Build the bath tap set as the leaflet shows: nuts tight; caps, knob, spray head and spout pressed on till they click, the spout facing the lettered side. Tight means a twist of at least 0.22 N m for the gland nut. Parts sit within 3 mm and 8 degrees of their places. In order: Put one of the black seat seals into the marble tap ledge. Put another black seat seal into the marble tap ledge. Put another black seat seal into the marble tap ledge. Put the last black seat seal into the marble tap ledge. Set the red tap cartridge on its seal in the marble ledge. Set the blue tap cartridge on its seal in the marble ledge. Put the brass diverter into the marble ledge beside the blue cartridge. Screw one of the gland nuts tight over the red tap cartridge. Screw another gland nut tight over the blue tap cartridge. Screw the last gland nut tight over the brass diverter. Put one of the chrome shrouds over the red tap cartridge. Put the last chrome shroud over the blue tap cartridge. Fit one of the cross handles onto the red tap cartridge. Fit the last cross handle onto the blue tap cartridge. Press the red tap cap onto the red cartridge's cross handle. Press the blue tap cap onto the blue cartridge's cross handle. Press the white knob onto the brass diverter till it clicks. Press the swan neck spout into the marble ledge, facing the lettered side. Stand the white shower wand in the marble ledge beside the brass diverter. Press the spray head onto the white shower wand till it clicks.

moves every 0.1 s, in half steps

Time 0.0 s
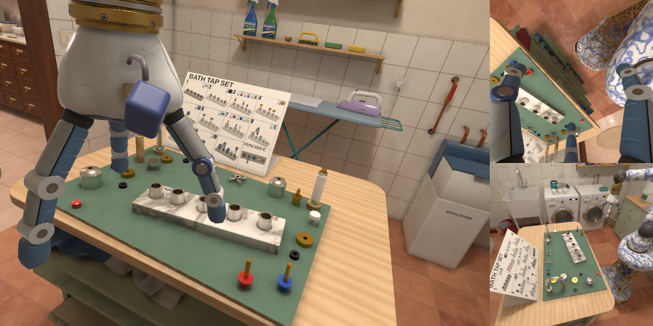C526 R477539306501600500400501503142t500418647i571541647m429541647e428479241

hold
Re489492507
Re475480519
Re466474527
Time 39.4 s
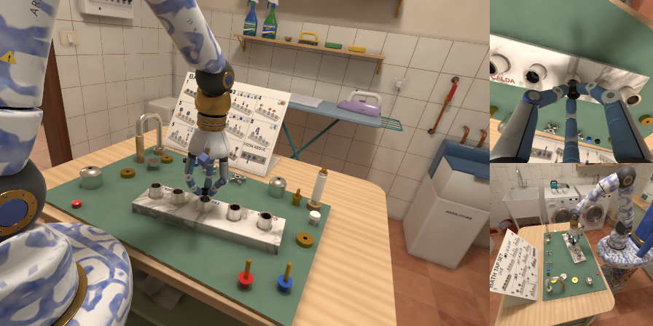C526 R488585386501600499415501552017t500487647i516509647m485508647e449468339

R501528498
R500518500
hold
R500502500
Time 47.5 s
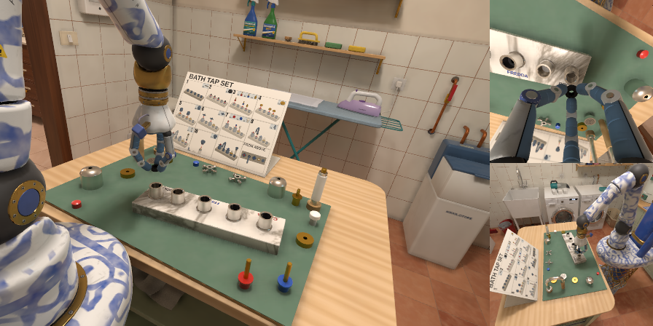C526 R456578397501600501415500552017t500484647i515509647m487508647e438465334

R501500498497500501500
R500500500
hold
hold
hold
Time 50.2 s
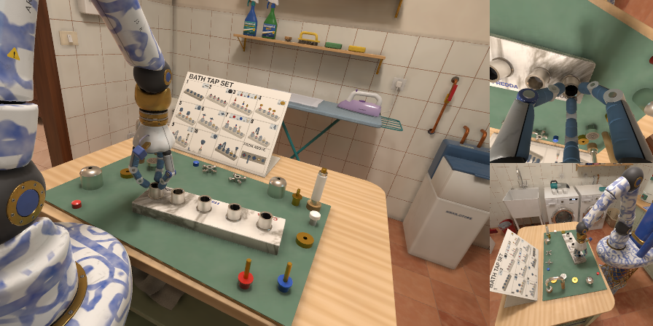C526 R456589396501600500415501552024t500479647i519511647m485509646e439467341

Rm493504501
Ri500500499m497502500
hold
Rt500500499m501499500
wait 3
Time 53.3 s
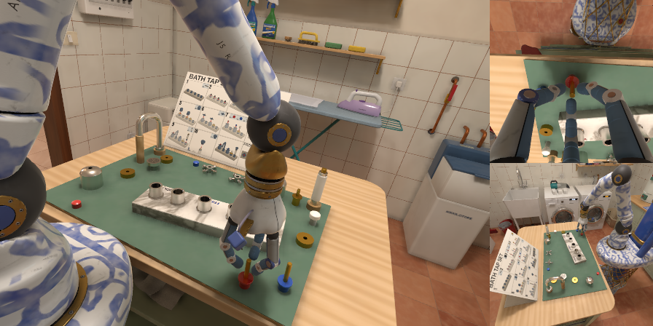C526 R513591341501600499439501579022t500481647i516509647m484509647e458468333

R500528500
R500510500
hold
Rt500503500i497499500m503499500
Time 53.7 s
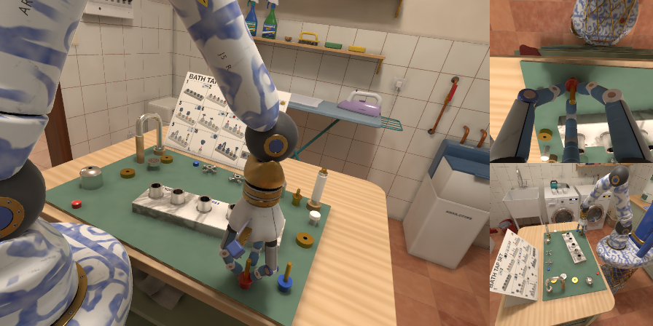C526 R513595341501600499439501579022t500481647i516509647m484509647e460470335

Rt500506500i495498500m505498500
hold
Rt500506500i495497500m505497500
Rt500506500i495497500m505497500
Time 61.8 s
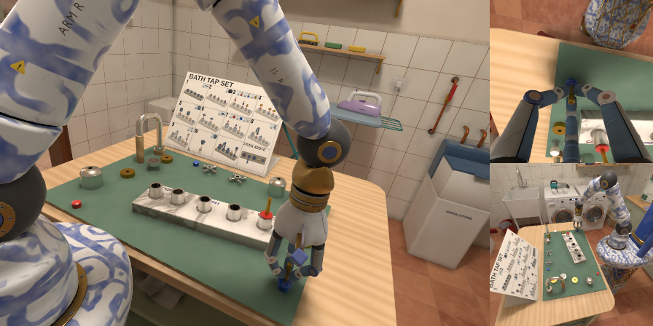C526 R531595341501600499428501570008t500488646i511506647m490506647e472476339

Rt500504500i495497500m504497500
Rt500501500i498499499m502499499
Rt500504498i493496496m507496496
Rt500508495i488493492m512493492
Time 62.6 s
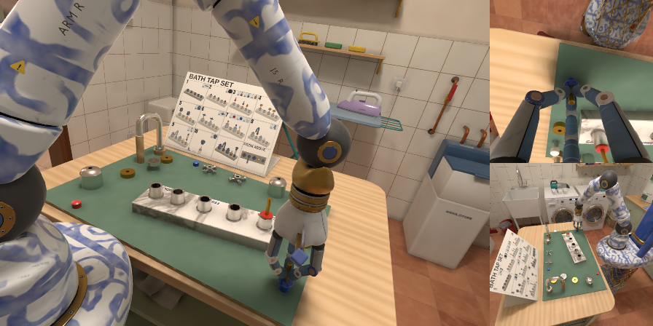C526 R531594341500600499428501570004t500490646i509505647m491505646e472476339

R492456510500498500500
R471444531500496500500
R452444551500492500500
R432450572500490500500
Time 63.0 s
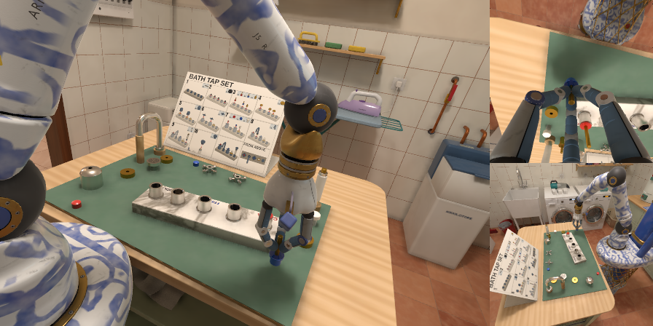C526 R524583349501600499426501567004t500490646i509505647m491505646e462471336

R423458582499488502500
R417464586499486502500
R418466589499486502500
R416468588499486502500
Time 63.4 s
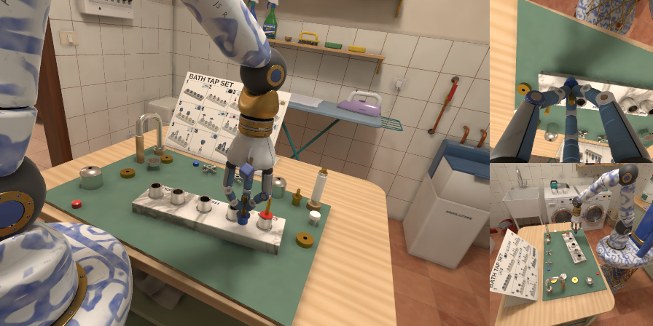C526 R507576366502600499420502560004t500490646i509505646m491505646e450466332

R419468587501486503500
R422472584502488501500
R429478576502490501500
R442492561
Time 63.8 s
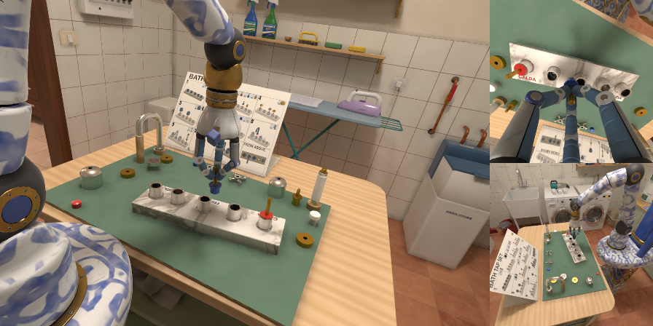C526 R491570383502600500415502553004t500490646i509505646m491505646e444465331

R461506542499496502500
R480508521
hold
R500500500
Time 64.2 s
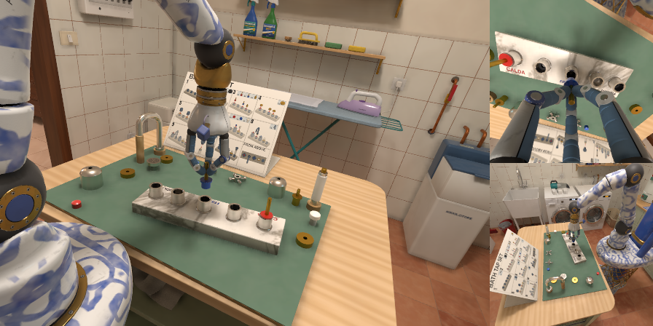C526 R487572387501600499415502552004t500490646i509505646m491505646e444465333

hold
R500500500502500501500
hold
R500508500
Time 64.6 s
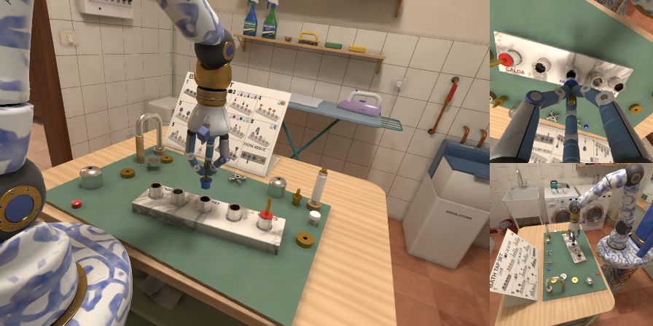C526 R487572387501600500415501552004t500490646i509505646m491505646e444465333

R502522501
R502534501
R500534500
R500532500
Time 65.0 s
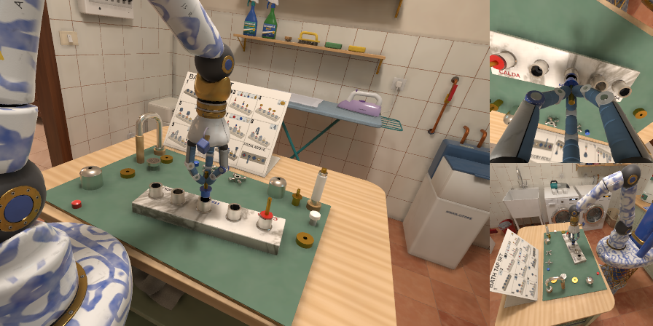C526 R487578387501600500415501552004t500490646i509505646m491505646e445466336

R500528500
R500526500
R500524500e500506519
R500516500
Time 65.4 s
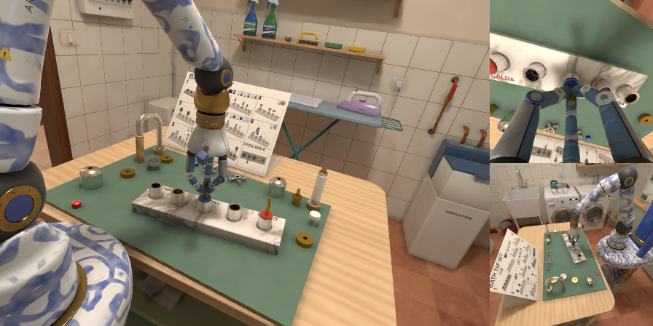C526 R488584387501600500415501552004t500490646i509505646m491505646e446468340

hold
R500502500
R500502500499500502500
hold
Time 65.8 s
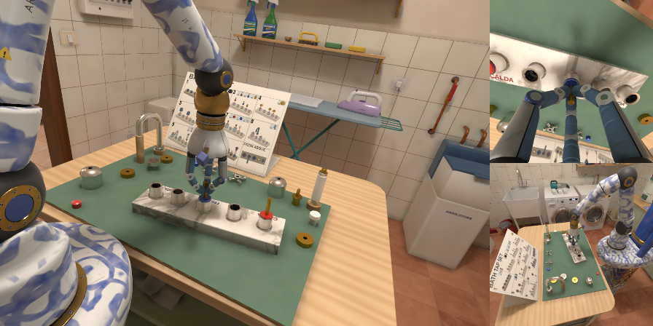C526 R488584387500600500415500552004t500490646i509504646m491505646e446468341

hold
Rt500505498i493497497m507497497
Rt500499500i499500500m501500500
Ri501500500m499500500
Rt500498500i501501500m499501500
Ri502501499m498501499
R500502500t500498500i502501500m498501500
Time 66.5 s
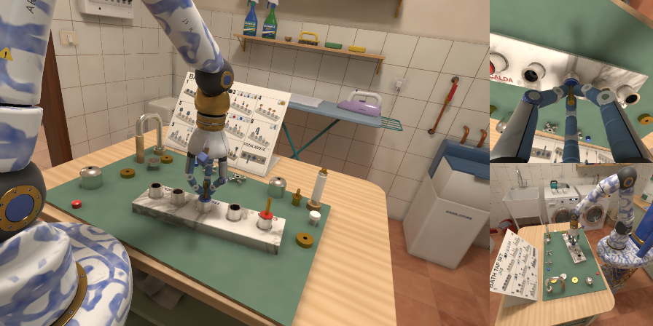C526 R488584387500600500415500552008t500488646i510506647m490506646e446468341

Rt500495500i506503500m495503500
Rt500495500i505503500
hold
hold
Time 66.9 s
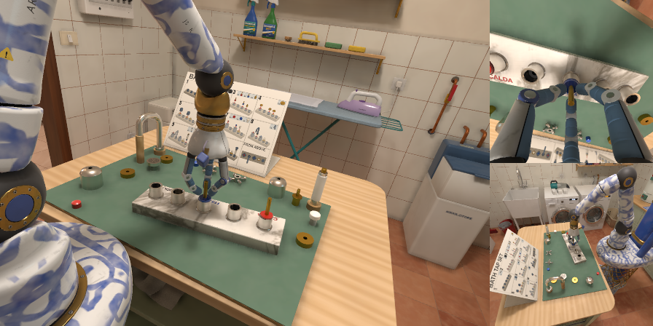C526 R488585387500600500415500552018t500483646i515508646m486508646e446468341

hold
hold
R500474500
R504450501t500499500i501501500m499501500
R530438512500506500500
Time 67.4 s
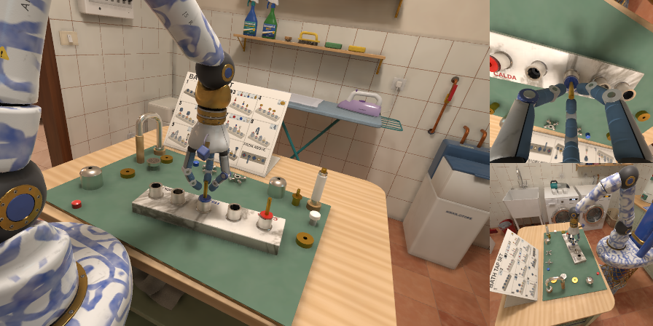C526 R488579387500600500415500552020t500482646i516509646m484509646e445467338

R563446527500512500500
R596472540500520500500
R615500546500526500500
R625516549500530500500
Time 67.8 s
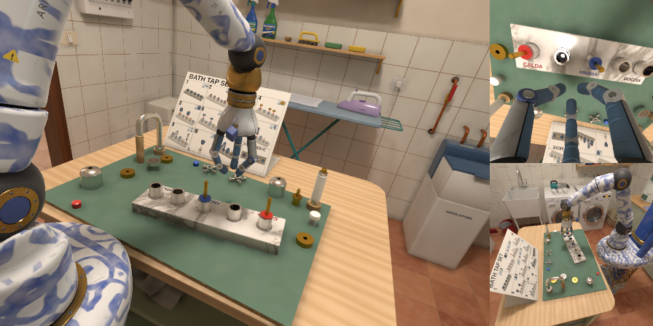C526 R502572393500600500421500561022t500481646i517509646m484509646e452471347

R626520552501532498500
R627522550501534498500
R627524550503532499500
R621526548503528499500
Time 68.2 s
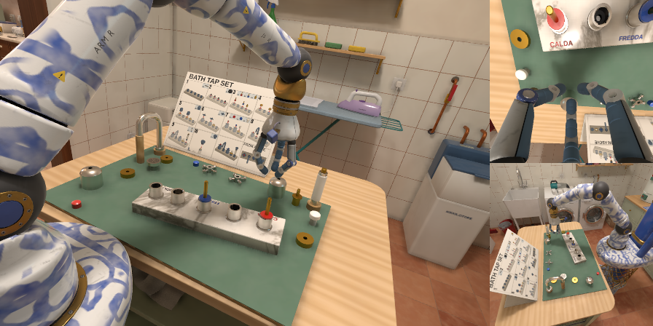C526 R528576404499600499437501577022t500481646i517510646m484509646e468487362

R612528545503524497500
R586532534503516497500
R558534523503510499500
R530522512
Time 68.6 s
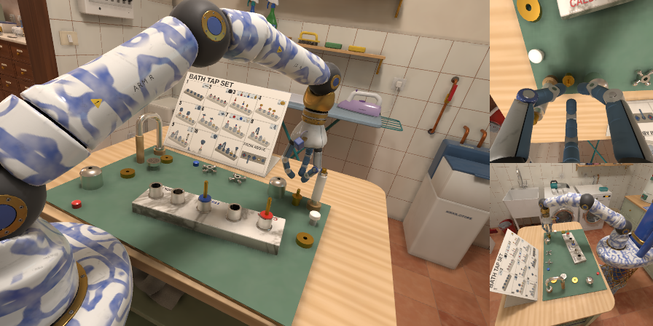C526 R549583413499600499449500586022t500481646i517510646m484510646e483505368

R511510504
hold
R500500500501500498500
R500504500
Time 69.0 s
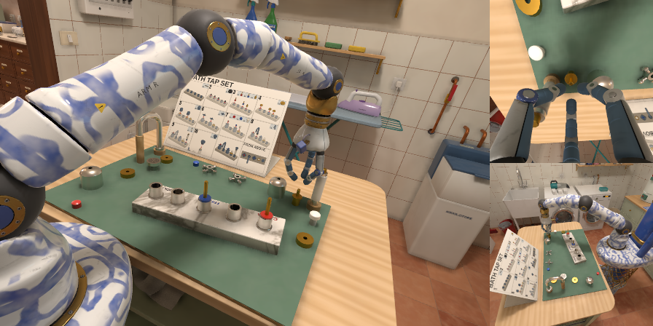C526 R550584413500600500450500586022t500481646i517510646m484510646e484506368

R499524502e494510511
R501546503501500498500
R501556503
R501548498
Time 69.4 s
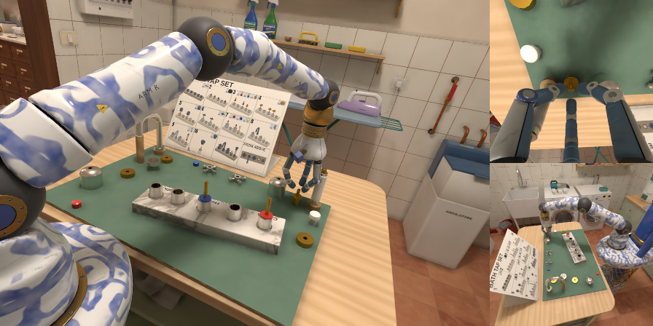C526 R550592414501600500450500586022t500481646i517510646m484510646e483509370

R501528498
hold
hold
Rt500502500i498499500m502499500
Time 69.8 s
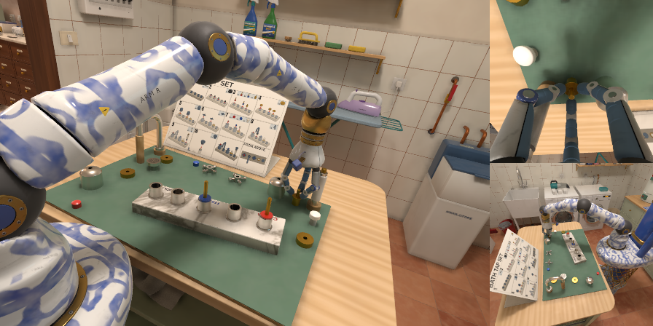C526 R550596413501600500450500586022t500481646i517510646m484509646e484510371

Rt500504500i496498500m504498500
hold
Rt500504500i496498500m504498500
Rt500504500i496498500m504497500
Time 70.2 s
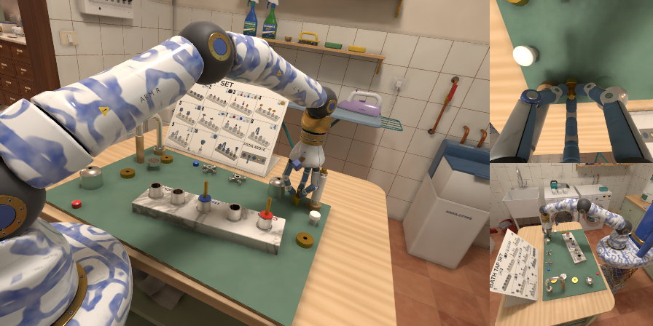C526 R550596413501600500450500586013t500486646i513507647m488507647e484510371

Rt500504500i496498500m504497500
Rt500504500i496497500m504497500
Rt500504500i496497500m505498500
Rt500501500i499499499m501500499
Rt500504498i494496496m506497496
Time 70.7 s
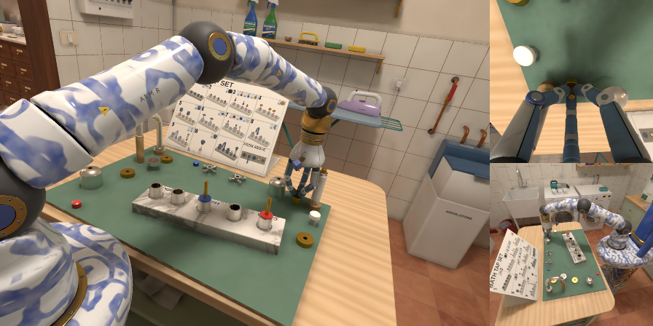C526 R550596413501600500450500586006t500489647i510506648m491505647e484510371

Rt500508495i488494492m511494492
Rt500510494i486492491m514492491
hold
Rm512493493
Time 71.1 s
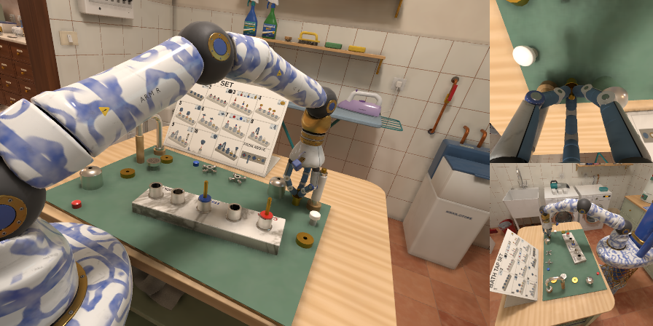C526 R550596413501600500450500586004t500490646i509506646m492504646e484510371

hold
Rt500506497i491495495m508495496
hold
R498496499
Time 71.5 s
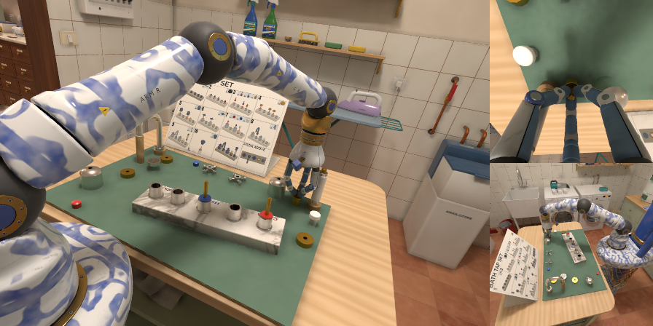C526 R550596413501600500450500586005t500490646i509506646m491504646e484510371

R496478499500498500500i491494495m509495495
R486456498500496500500
R453444489500492500500
R418444480498488499500
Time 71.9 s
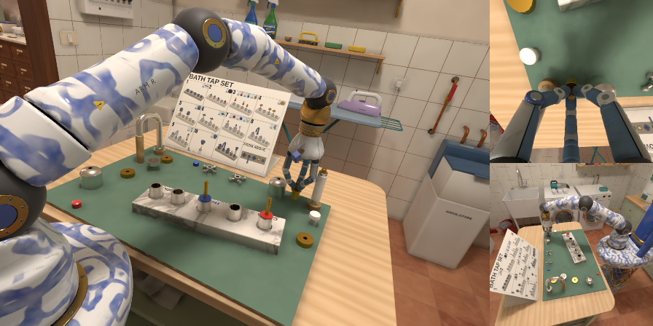C526 R546589412501600500447500585005t500490646i509506646m491504646e480503369

R393452473498482499500t500508496i489493494m511495494
R382464468497478501500t500509495i488492492m513494492
R376470468499476502500i487492492
R374470467499476502500
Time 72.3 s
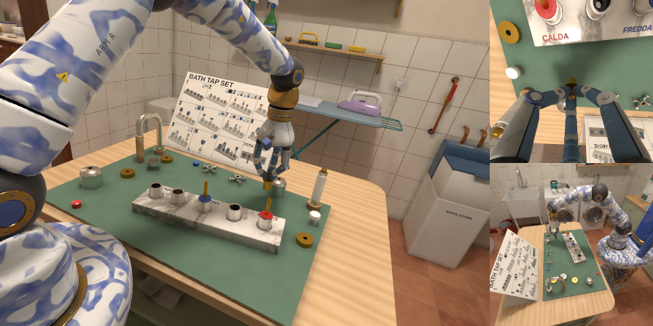C526 R526581407502600500437501578004t500490646i509505646m492504646e463484361

R372472466497474501500
R374472467497474501500
R373472469497474501500
R374472467497476503500
